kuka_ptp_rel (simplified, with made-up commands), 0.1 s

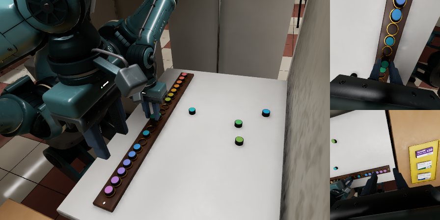R joints 154 48 -125 87 -51 109 -148, 400 -311 280, 0 0 -100, 0 -100 0, 44. L joints 132 9 -110 117 125 -64 3, 288 -17 54, 0 0 -100, -100 0 0, 22. Torso joints 248. Base. Camera 607 -492 532, -38 67 -63, 91 40 -12

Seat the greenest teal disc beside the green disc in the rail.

L: PTP_REL {A1 0.02, A2 0.08, A3 -0.01, A4 0.13, A5 -0.03, A6 0.03, A7 0.04}
L: GRIP(14.5)
